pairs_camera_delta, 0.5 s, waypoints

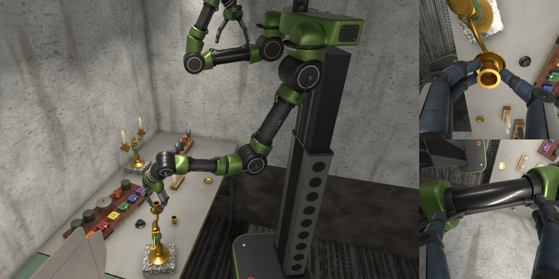R 108 -479 1335, 1 87 49, -100 4 -5, 126, tips 0 -75 146, 12 74 147, -12 74 147. L -224 275 1173, 2 87 48, -92 -17 35, 27, tips 0 23 145, 12 -20 146, -12 -21 146. Base. Camera 1854, -1 -87 -49

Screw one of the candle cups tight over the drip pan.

R: position x=+0 y=+0 z=+0 | L: position x=-1 y=-1 z=+1 rotation rx=+0.0 ry=-17.0 rz=-8.1 grip=-22 thumb thumb_x=+0 thumb_y=-22 thumb_z=-8 index index_x=+0 index_y=+18 index_z=-6 middle middle_x=+0 middle_y=+19 middle_z=-6 | base forward=+0 left=+0 turn_left=+0.0
